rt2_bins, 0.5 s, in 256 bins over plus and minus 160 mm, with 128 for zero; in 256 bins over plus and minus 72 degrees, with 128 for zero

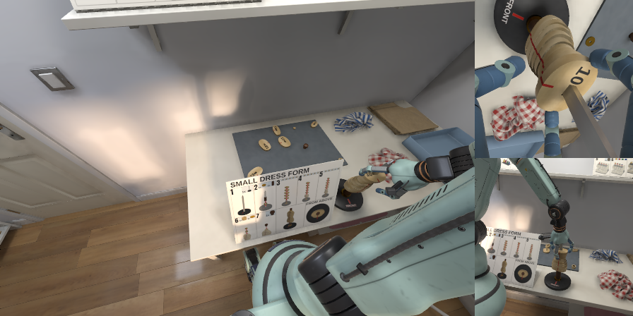R 187 -359 208, 34 -6 -94, 93 -13 35, 77, tips 0 -41 146, 44 22 146, -44 22 147. Base. Camera 42 194 725, 55 -13 -82, -22 -97 0

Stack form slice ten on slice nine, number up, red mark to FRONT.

0 128 128 126 128 128 128 72 128 114 128 139 135 128 116 135 129 128 128 128
